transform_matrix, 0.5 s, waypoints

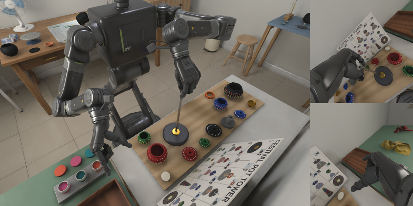R 477 -339 993, 69 28 -67, 38 -93 0, 68, tips 15 -9 124, 15 103 125, 6 44 74, -10 40 66, -21 39 59. L 440 -25 1085, 0 0 -100, -98 18 0, 0, tips 7 -37 124, 24 -58 125, 7 -44 71, -9 -41 63, -22 -40 57. Base. Camera 741 -383 1515, -55 41 -73, 61 79 -1
right matrix: 0.619 0.376 0.690 0.477 0.250 -0.927 0.281 -0.339 0.745 -0.001 -0.667 0.993; gripper: 0.068; thumb: 0.015 -0.009 0.124; index: 0.015 0.103 0.125; middle: 0.006 0.044 0.074; ring: -0.010 0.040 0.066; little: -0.021 0.039 0.059
left matrix: -0.177 -0.984 0.000 0.440 -0.984 0.177 -0.004 -0.025 0.004 -0.001 -1.000 1.085; gripper: 0.000; thumb: 0.007 -0.037 0.124; index: 0.024 -0.058 0.125; middle: 0.007 -0.044 0.071; ring: -0.009 -0.041 0.063; little: -0.022 -0.040 0.057
base: 0.000 0.000 0.000

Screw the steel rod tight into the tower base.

right matrix: 0.619 0.376 0.690 0.477 0.251 -0.927 0.280 -0.339 0.745 0.000 -0.667 0.993; index: 0.015 0.102 0.125; ring: -0.010 0.040 0.067; little: -0.022 0.039 0.059
left matrix: -0.178 -0.984 0.001 0.439 -0.984 0.178 -0.005 -0.025 0.004 -0.002 -1.000 1.085; thumb: 0.018 -0.050 0.119; index: 0.018 -0.045 0.120; little: -0.021 -0.040 0.057
